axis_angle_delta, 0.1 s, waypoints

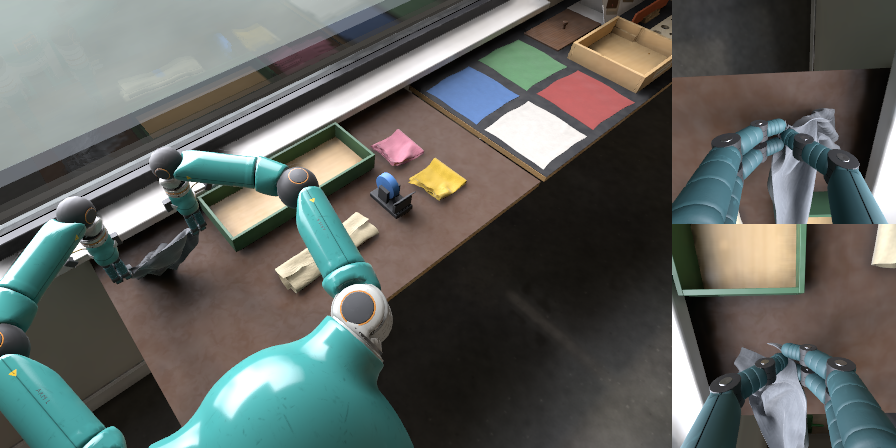R 620 -111 154, 0 0 -100, -100 -3 0, 0, tips 0 -4 143, 12 6 145, -12 7 145. L 610 97 150, -1 -1 -100, 100 -9 -1, 0, tips 0 6 143, 12 -6 145, -12 -7 146. Base. Camera -192 33 1119, 48 -36 -80, -62 -78 -2

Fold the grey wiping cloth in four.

right position: 0.1 0.5 4.4; rotation: 0.12 -0.09 0.99 2.8; thumb: 0.0 0.7 -0.3; index: 0.0 -0.6 -0.3; middle: 0.0 -0.7 -0.3
left position: 0.6 0.8 4.5; rotation: -0.04 0.14 -0.99 2.8; thumb: 0.0 -0.8 -0.3; index: 0.0 0.6 -0.3; middle: 0.0 0.8 -0.3
base: 0.0 0.0 0.0
